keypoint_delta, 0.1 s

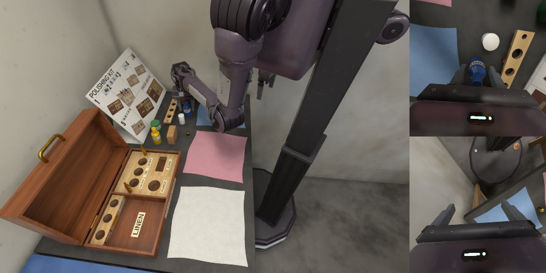R 264 575 808, 0 100 0, -63 0 -78, 110. L -124 645 786, 0 100 0, -100 0 9, 53. Base. Camera 1508, -4 74 67, 100 5 0

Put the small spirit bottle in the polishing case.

R500500500 L501503500499500500499500500 B500500500
